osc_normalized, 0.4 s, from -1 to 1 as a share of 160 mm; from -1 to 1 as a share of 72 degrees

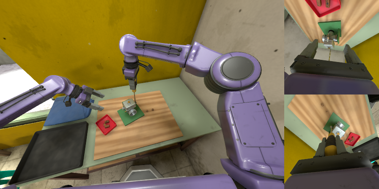R 532 17 278, 0 0 -100, -96 28 0, 30. L 488 212 199, 9 -64 -77, 99 14 0, 85. Base. Camera 130 -5 640, 67 -5 -74, -7 -100 0

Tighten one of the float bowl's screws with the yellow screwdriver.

[-0.007, -0.001, -0.001, -0.001, 0.001, 0.718, 1.00, 0.000, 0.000, 0.000, 0.000, 0.000, 0.000, -0.81, 0.000, 0.000, 0.000]
